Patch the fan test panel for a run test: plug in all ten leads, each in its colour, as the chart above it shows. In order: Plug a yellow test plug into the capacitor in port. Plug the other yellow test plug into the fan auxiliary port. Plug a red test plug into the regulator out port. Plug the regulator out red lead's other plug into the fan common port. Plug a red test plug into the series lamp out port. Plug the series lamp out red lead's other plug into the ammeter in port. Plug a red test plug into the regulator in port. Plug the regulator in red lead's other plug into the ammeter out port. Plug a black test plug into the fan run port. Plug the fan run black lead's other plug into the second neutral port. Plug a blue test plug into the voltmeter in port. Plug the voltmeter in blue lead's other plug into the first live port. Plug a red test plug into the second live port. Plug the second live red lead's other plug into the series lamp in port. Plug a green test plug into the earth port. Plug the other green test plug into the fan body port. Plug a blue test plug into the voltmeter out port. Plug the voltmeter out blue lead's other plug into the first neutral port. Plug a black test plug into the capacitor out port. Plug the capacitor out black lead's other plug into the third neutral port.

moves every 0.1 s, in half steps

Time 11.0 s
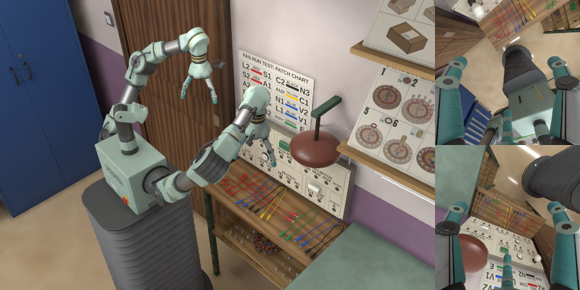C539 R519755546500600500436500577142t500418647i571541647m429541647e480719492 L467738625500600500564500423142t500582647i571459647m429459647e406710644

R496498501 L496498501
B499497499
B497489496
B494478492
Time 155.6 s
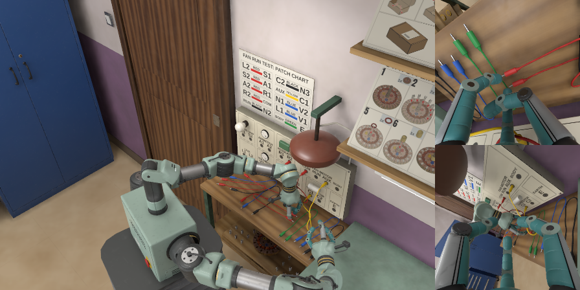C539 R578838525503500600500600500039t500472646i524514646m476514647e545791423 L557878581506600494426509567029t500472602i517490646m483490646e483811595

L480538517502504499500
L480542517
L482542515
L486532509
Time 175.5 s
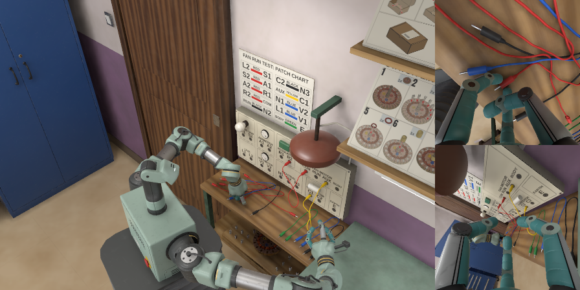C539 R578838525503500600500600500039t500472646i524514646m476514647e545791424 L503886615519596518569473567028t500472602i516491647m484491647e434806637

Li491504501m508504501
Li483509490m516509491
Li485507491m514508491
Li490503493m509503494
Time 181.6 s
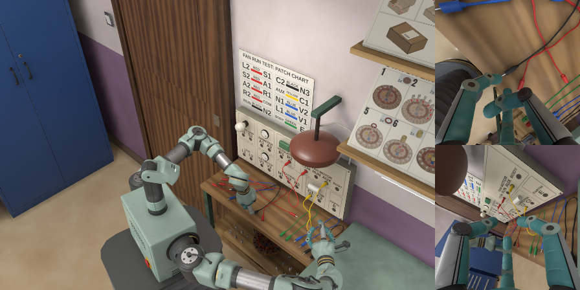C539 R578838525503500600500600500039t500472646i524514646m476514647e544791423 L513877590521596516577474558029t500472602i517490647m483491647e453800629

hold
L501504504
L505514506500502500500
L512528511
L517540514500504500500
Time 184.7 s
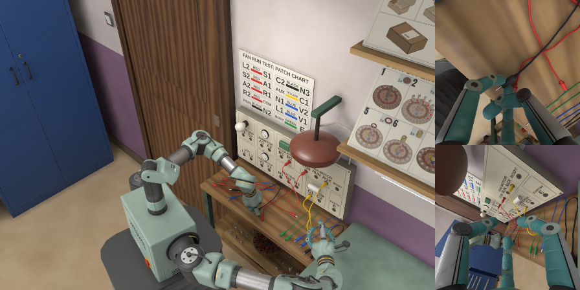C539 R578838525503500600500600500039t500472646i524514646m476514647e544791423 L521881591520597517574474562019t500472600i513495646m490496644e457804626

L562472446500462500500
L565484438499462498500
L567496437499464498500
L565508438499468498500
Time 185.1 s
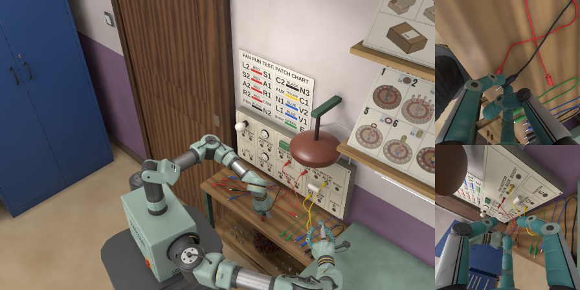C539 R578838525503500600500600500039t500472646i524514646m476514647e544791423 L531879583516597520561474575019t500472600i513494646m490496644e468803617

L557520447500476500500
L548532458500482500500
L531534472
L517530483
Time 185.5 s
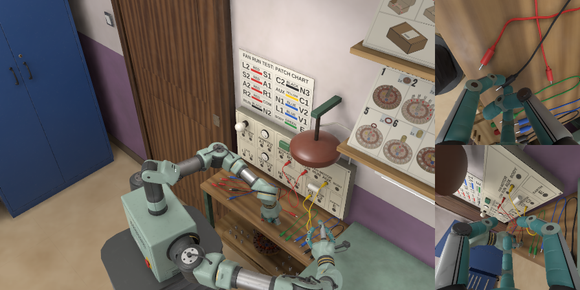C539 R578838525503500600500600500039t500472646i524514646m476514647e544791423 L538884576514597521554475581019t500472600i513494646m490496644e476807607

hold
L502508499500500497500
hold
hold
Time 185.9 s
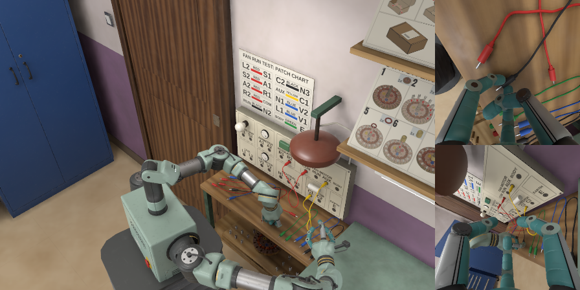C539 R578838525503500600500600500039t500472646i524514646m476514647e544791423 L539886576515597521553474581019t500472600i513494646m490496644e477809605

hold
hold
Li508495500m492495499
Lt500500501i508495499
Lt500500502i508496499m492496499
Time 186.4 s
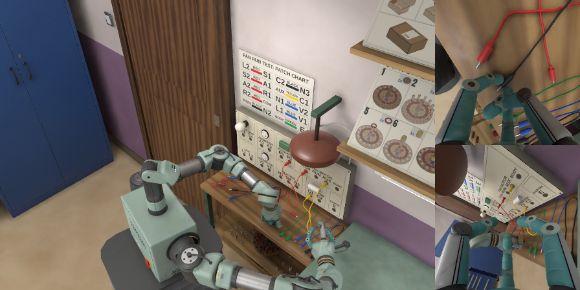C539 R578838525503500600500600500039t500472646i524514646m476514647e544791423 L539886576515597521553474581026t500472601i517491645m486493643e477809605

Li503498501m494496502
Li498500501m499498503
Li496501501m501499503
hold
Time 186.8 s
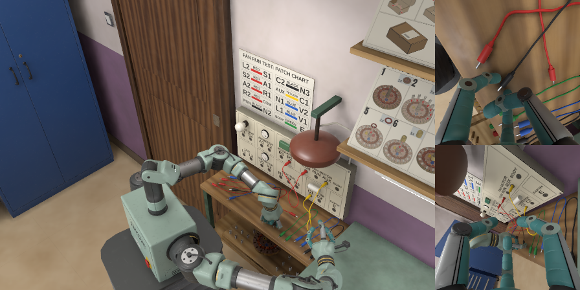C539 R578838525503500600500600500039t500472646i524514646m476514647e544791423 L539886576515597521553474581031t500472602i519490646m482490646e477809605

Li498501501m502501501
hold
hold
hold
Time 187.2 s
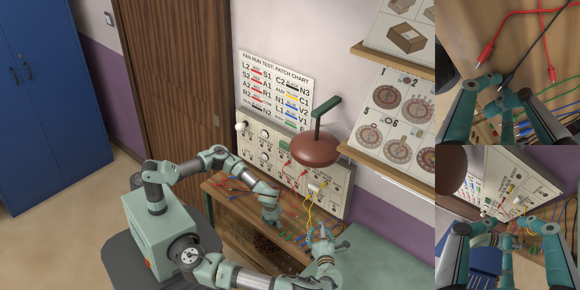C539 R578838525503500600500600500039t500472646i524514646m476514647e544791423 L539886576515597522553474581028t500472602i517491647m483491647e477809605

hold
L496486501
L496472501
L496450501
L497434500
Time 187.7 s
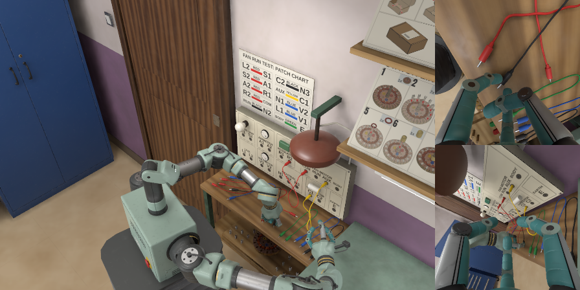C539 R578838525503500600500600500039t500472646i524514646m476514647e544791423 L539882576515597522553474581028t500472602i517491647m483491647e477808606

L498432501
L497442500
L497460500
hold
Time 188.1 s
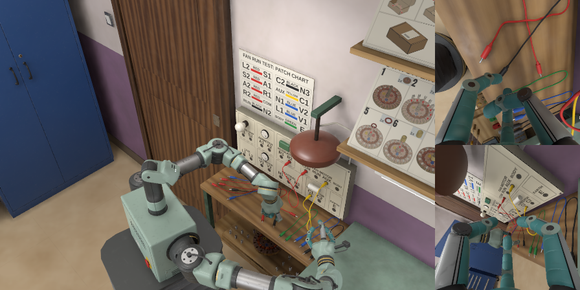C539 R578838525503500600500600500039t500472646i524514646m476514647e544791423 L539874576515597522553474581028t500472602i517491647m483491647e477802607

hold
hold
hold
hold
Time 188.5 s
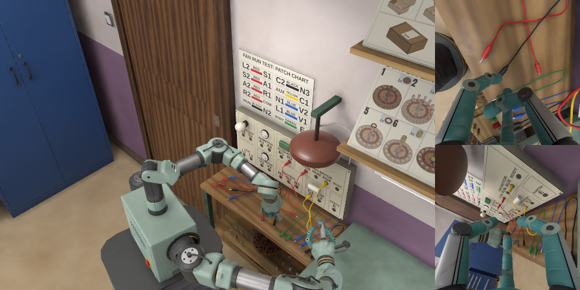C539 R578838525503500600500600500039t500472646i524514646m476514647e544791423 L539873576515597521553474581028t500472602i517491647m483491647e477801607

B500501501
B499508506
L497498503 B497521515
B495537525
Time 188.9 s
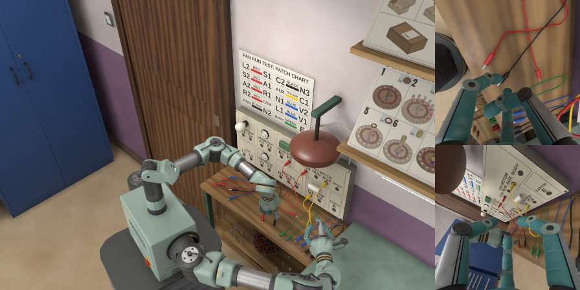C539 R575839532501499600500600501039t500472646i524514646m476514647e544791428 L534873581514596523551474582028t500472602i517491647m483491647e473801611

B493550535
B491559541
B490563544
B491561542
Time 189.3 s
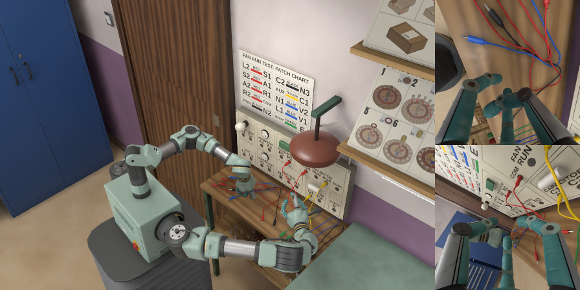C539 R553838569489500599501600500039t500472646i524514646m476514647e536791458 L507874614512597523541474587028t500472602i517491647m483491647e445801633

B492554538
L504496489501500502500 B493543530
B496529521
hold
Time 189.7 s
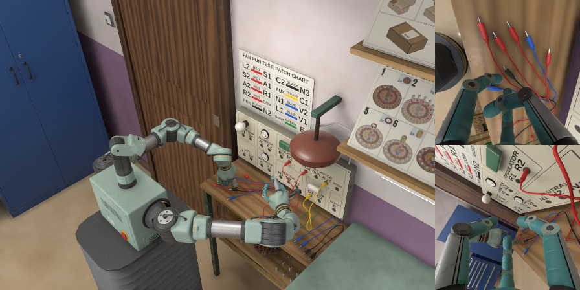C539 R537837591482500598501600500039t500472646i524514646m476514647e527791482 L488873631510597524535474590028t500472602i517491647m483491647e423801647

hold
hold
L500498497
hold
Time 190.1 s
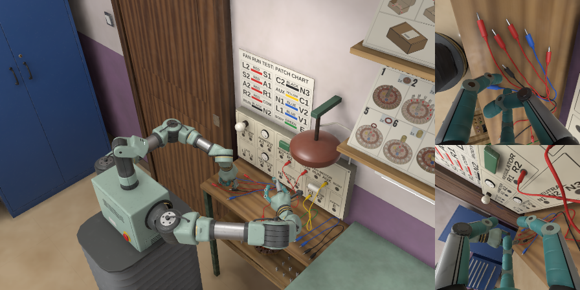C539 R539838589482500598500600500039t500472646i524514646m476514647e527791483 L490873630509597524535474590028t500472602i517491647m483491647e422801647

hold
hold
hold
hold
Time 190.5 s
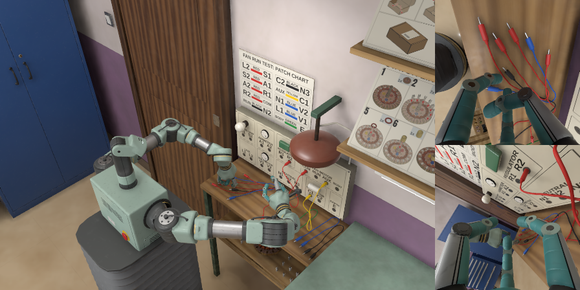C539 R538838590482500598501600500039t500472646i524514646m476514647e527791483 L489873631509597524535474590028t500472602i517491647m483491647e422801648

hold
hold
hold
hold
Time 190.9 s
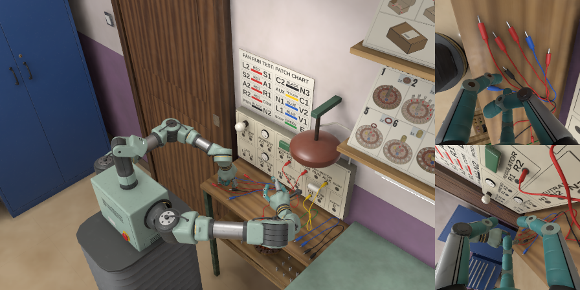C539 R538838590482500598500600500039t500472646i524514646m476514647e527791483 L489873630509597524535474590028t500472602i517491647m483491647e422801648

R477496504506500501500e500516497 L495486497500510500500
R452494508508502501500e499536483 L491472495500524500500
R412494519515504503500e494562471 L482448491500548500500
R375490531520506502500e493584472 L472434495500568500500
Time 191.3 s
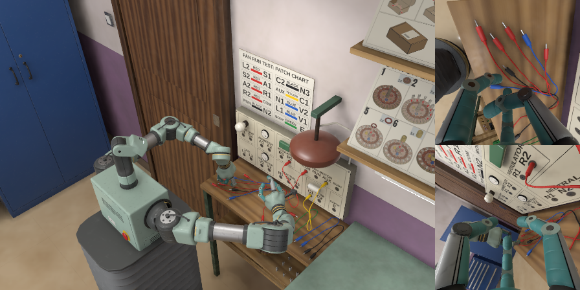C539 R531838591483495598500600505039t500472646i524514646m476514647e527795480 L488869630512597523546474585028t500472602i517491647m483491647e421798649

R347490547521508503500e496588495 L457436507500586500500
R330490561520508502500e501584530 L441450526500596500500
R324492573514508501500e505578569 L426474548500600500500
R326498579508508501500e507570596 L417496563500602500500
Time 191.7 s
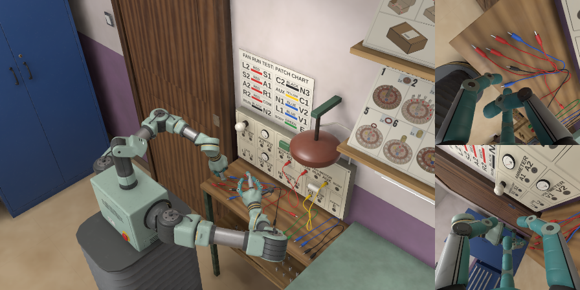C539 R507836600487485598498599515039t500472646i524514646m476514647e527807482 L480863633522597515580474554028t500472602i517491647m483491647e409792657

R343498573503508500500e506556604 L420516569500604500500
R366500561497506500500 L430532566500604500500
R405500542 L454552554500602500500
R441500526496502498500 L478566542500596500500
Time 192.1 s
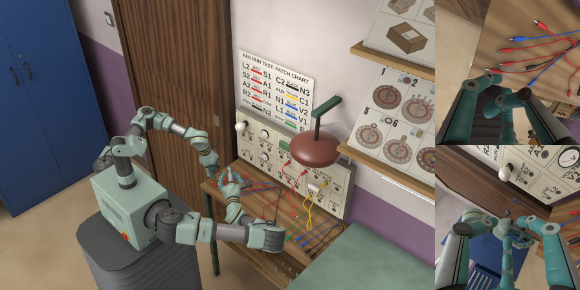C539 R488836609490485598498599514039t500472646i524514646m476514647e527815496 L471868642526597502596474506028t500472602i517491647m483491647e392794665

L496566529500580500500
L504556520500562500500
L505536512502538499500
hold
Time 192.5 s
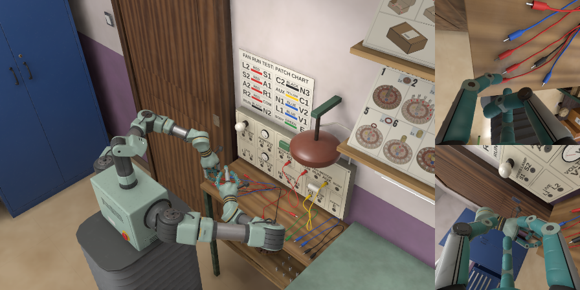C539 R486837610490486599499599514039t500472646i524514646m476514647e527816499 L471876645525597493593474476028t500472602i517491647m483491647e390799665

hold
L499500498500504500500
hold
L499498498
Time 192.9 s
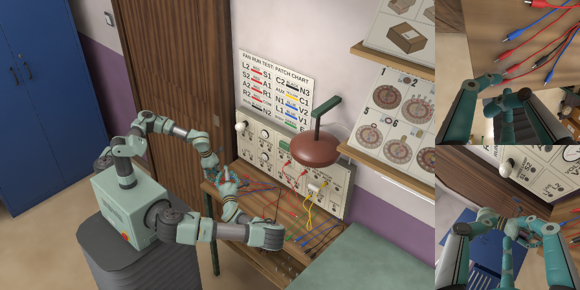C539 R486837610490486599499599514039t500472646i524514646m476514647e527815499 L471877645525597493593474473028t500472602i517491647m483491647e391800665

hold
hold
hold
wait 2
R499498498 L497496497
